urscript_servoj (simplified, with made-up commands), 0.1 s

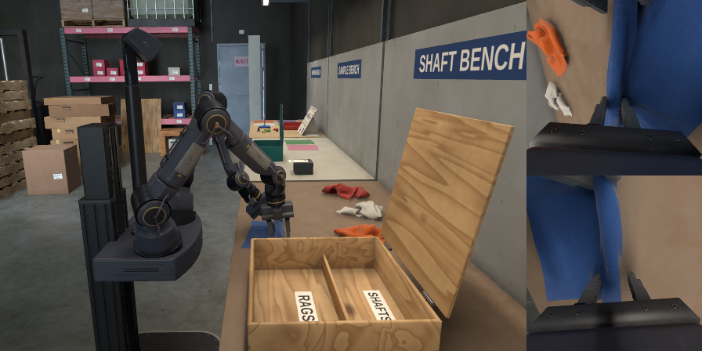R joints -23 41 -3 101 -28 43 -49, 472 -67 826, 10 0 -99, 99 0 10, 48. L joints -42 40 -17 126 -115 30 44, 466 77 828, 65 7 -76, -76 4 -65, 25. Torso joints 436. Base. Camera 410 -1435 1374, 0 97 -23, 100 -1 -1
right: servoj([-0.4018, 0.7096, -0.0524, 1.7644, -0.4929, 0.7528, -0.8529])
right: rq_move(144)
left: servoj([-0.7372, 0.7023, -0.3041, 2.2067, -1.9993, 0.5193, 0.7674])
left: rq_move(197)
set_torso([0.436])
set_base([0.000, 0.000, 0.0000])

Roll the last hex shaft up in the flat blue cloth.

right: servoj([-0.3300, 0.7762, 0.0087, 1.6323, -0.3982, 0.9428, -0.9567])
left: servoj([-0.7089, 0.7503, -0.2339, 2.2875, -2.2558, 0.7575, 1.0382])
left: rq_move(255)
